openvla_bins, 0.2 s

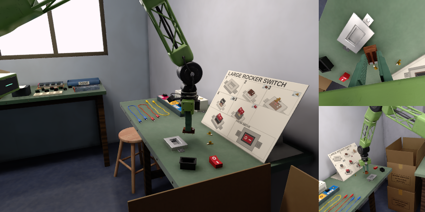R 122 100 902, 3 95 30, 21 -30 93, 25. Base. Camera 422, -2 -95 -30

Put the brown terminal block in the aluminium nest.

115 129 123 130 189 148 0 128 128 128
